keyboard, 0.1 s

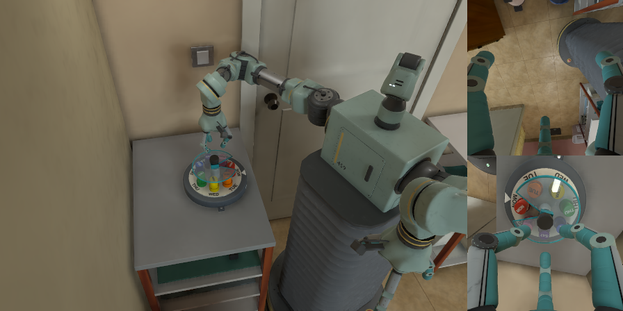R -68 903 960, 0 100 0, -100 0 5, 47, tips 0 -31 146, 27 16 146, -27 16 146. L 318 710 362, 0 100 0, -53 0 85, 142, tips 0 82 147, 71 -41 147, -71 -41 147. Base. Camera 1930, 0 71 71, 100 0 0

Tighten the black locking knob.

R> r2 x1
